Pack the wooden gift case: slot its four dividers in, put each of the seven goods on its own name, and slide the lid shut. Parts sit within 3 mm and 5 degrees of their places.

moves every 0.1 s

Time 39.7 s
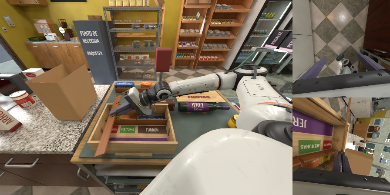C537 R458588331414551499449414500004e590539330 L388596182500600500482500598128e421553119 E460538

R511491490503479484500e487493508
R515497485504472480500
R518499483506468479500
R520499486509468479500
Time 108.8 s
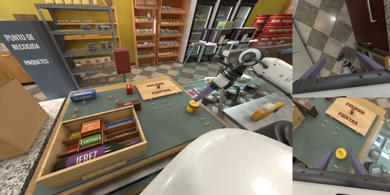C537 R575585361471591529571500570072e626547278 L388597182500600500482500598128e422553119 E460538

hold
hold
hold
hold
hold
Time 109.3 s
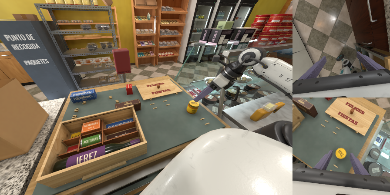C537 R575585361471591529571500570072e626546278 L388597182500600500482500598128e422553119 E460538

R500511500
R500523501
R500528501e500504496
R500527500e500504496
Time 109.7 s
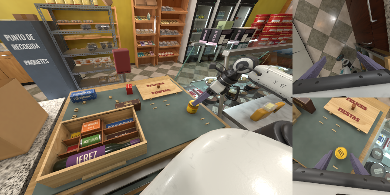C537 R575594362471591529571500570072e626547276 L388597182500600500482500598128e422553119 E460538

R500522500e500504496
R500516500
R500508500
hold
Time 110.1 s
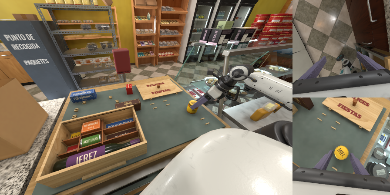C537 R575600362471591529571500570072e626548275 L388597182500600500482500598128e422553119 E460538

hold
R500500500500499500479
hold
R500500500500500500500
hold
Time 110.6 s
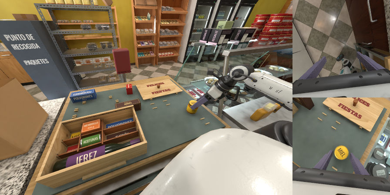C537 R575600362471591529571500571064e626548275 L388597182500600500482500598128e422553119 E460538

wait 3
R500500500500500500492
hold
hold
R500487500
R499472500
